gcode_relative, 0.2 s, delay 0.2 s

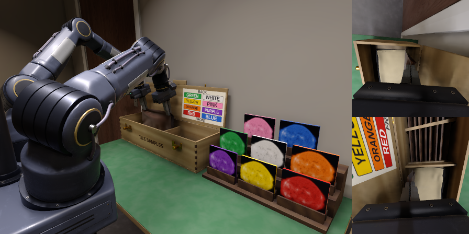R 626 159 168, 25 0 -97, -97 0 -25, 2. L 625 359 167, 25 0 -97, 97 0 25, 2. Base. Camera -38 -610 412, 66 71 -25, 73 -68 -3

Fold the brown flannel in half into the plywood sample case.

T1 G91 G1 X-11.4 Y-0.1 Z-11.6 A0.0 B1.9 C0.0 S4.8
T2 G91 G1 X-10.6 Y0.0 Z-11.4 A-0.2 B2.1 C-0.1 S3.5
